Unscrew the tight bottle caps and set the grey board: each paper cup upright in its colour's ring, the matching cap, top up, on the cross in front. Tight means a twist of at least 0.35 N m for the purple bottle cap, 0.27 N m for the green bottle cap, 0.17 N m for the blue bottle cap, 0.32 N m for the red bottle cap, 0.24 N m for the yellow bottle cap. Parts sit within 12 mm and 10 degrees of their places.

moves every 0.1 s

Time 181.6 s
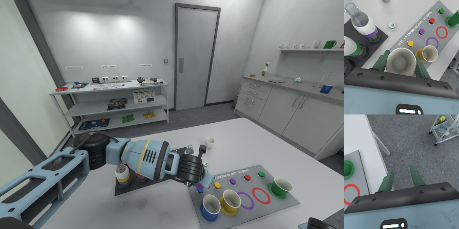C529 R628646279557582505509500400044e635577214 L535620331541581542571500430062e437566319

hold
hold
hold
B500497500
B501493500
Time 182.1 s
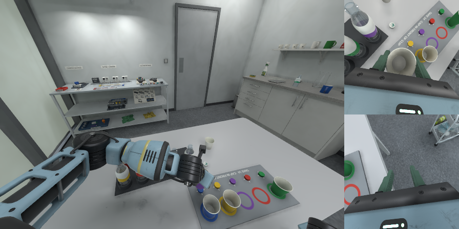C529 R628646279557582505509500400044e636577214 L535620332541581542571500430062e437566319

B502488500
B503482499
B504478499
B504474500
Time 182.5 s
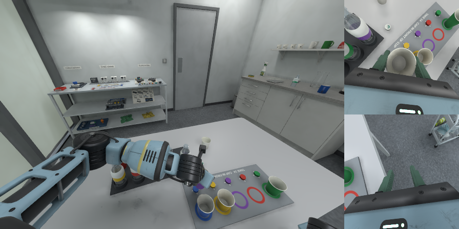C529 R628646279557582505509500400044e636577214 L535620332541581542571500430062e437566319

B505470500
B505467499
B505465499
B505464499
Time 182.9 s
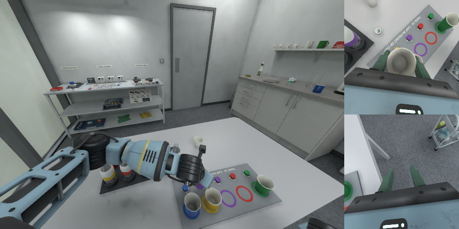C529 R628646279557582505509500400044e635577214 L535620332541581542571500430062e436566319

B506464500
B506464500
B506464499
B505465499
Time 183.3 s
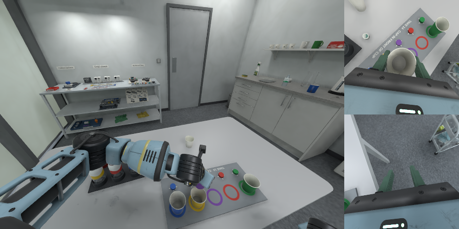C529 R628646279557582505509500400044e636577214 L535620332541581542571500430062e437566319

B505468499
B505470500
B504474500
B503478500
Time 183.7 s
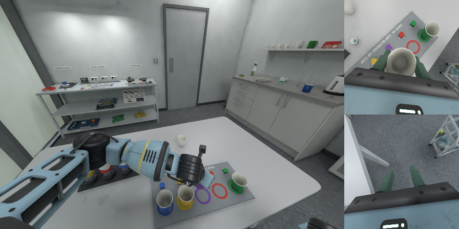C529 R628646279557582505509500400044e635577214 L535620332541581542571500430062e436566319

B503482499
B502487499
B501492500
hold
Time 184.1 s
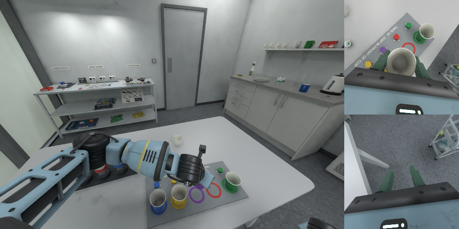C529 R628646279557582505509500400044e635577214 L535620332541581542571500430062e436566319

hold
L499502500
L500512500
L501524501
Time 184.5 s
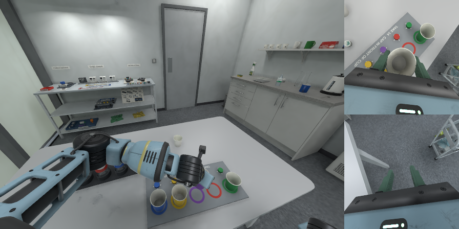C529 R628646279557582505509500400044e636577214 L535622332541581542571500430062e437567319

L500533501
L500537501
L500538500e503519494
L500535500e504516494
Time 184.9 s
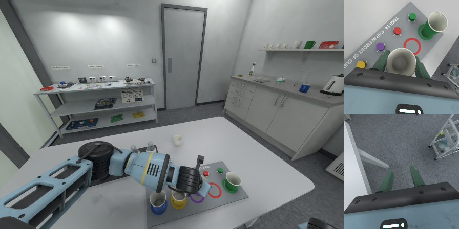C529 R628646279557582505509500400044e635577214 L535637332541581541571500430062e438576316

L500528500
L500520500
L500510500
hold
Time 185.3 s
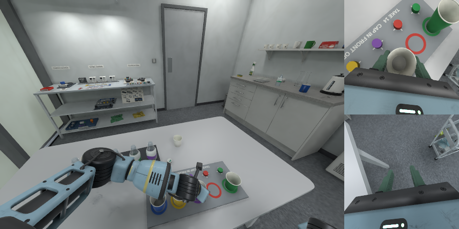C529 R628646279557582505509500400044e635577214 L535646332541581542571500430062e439581314

hold
L500500500500500500522
hold
hold
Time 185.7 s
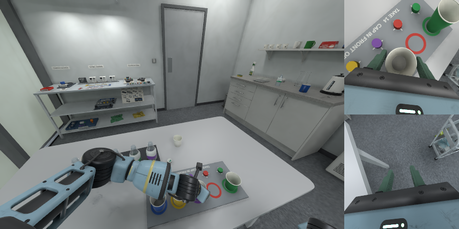C529 R628646279557582505509500400044e635578214 L535646332541581542571500430078e439581314

L500500500
hold
hold
L498493498
L494480495
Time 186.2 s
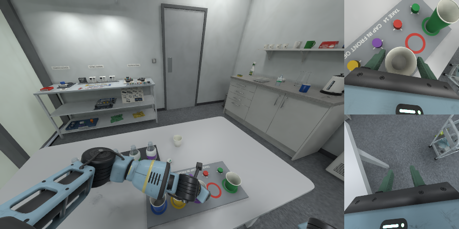C529 R628646279557582505509500400044e635577214 L534644332541581542571500430084e438580315

L485469495500499500500
L474465498500497500500e475478507
L462466506499494501500
L451472515499492501500
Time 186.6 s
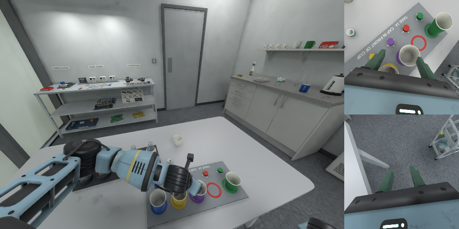C529 R628646279557582505509500400044e635577214 L521629332538581544575500434084e428572317

L444477521499491501500
L442478523498490501500e451479493
L443479523497488502500e455477491
L443479523497487502500e458479488
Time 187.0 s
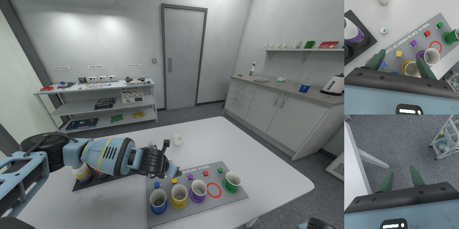C529 R628646279557582505509500400044e635577214 L497620342530583547585500447084e407564314

L442480523496487503500e460481485
L442481523494486503500e464482484
L442481524493485503500e469483484
L442483524491484503500e473485484
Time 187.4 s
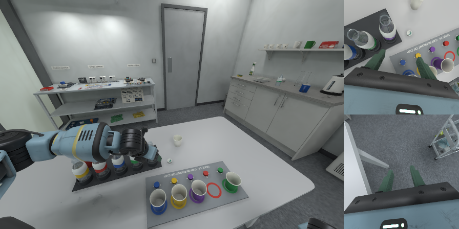C529 R628646279557582505509500400044e635577214 L471611352516588544594499466084e391556307

L442483523490482503500e479486486
L442482524489481503500e483487488
L442485523488481503500e487490490
L442487522488481502500e490492492
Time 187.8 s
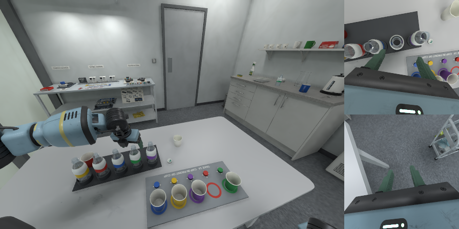C529 R628646280557582505509500400044e635578214 L446605362502595531600499494084e383551302

L441492520489481501500e491495492
L439498518491482500500e490498491
L439502515493484499500e489499490
L438510512495485500500e489502490
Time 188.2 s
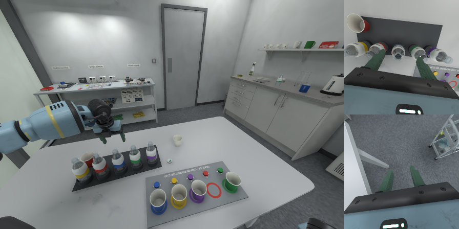C529 R628646279557582505509500400044e635577214 L420604370497598518598499520084e378549298

L439515509498487500500
L440521506500489500500
L442526503501491501500
L444530500503493502500
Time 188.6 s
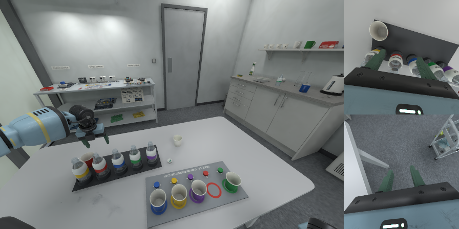C529 R628646279557582505509500400044e635577214 L395614372494598516594500535084e373552292

L446533498504494502500
L447534497505495502500
L454529498505496502500
L465522498504497502500
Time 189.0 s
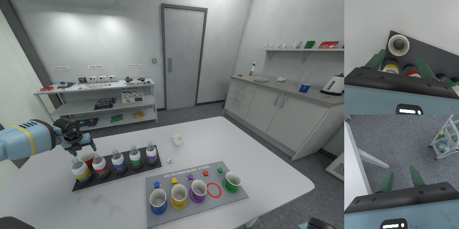C529 R628646279557582505509500400044e635577214 L375626371491597522591499541084e368555286

L480513499
L491506499501499501500
hold
hold
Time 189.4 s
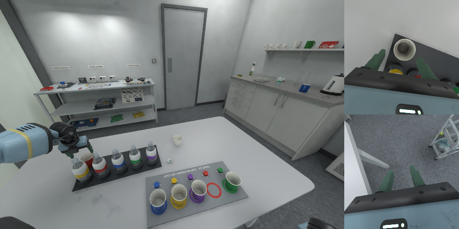C529 R628646279557582505509500400044e635577214 L370630371489597524591500543084e367556285

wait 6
L501500501
hold
hold
hold
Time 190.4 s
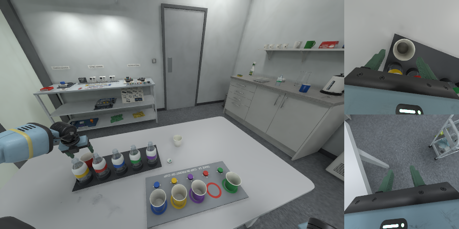C529 R628646279557582505509500400044e635577214 L370630371489597524591500543084e367556285

L501511504
L501522509500500500494
L501530512e514510516
L500531511500500500490e516511518
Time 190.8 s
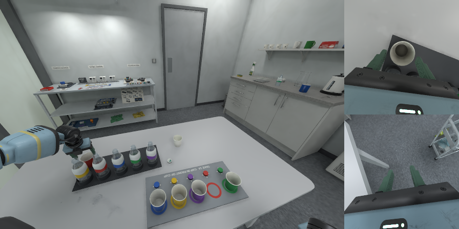C529 R628646279557582505509500400044e635577214 L370636374489597523590500543078e371559289

L499527509
L498521506
L499512502
hold
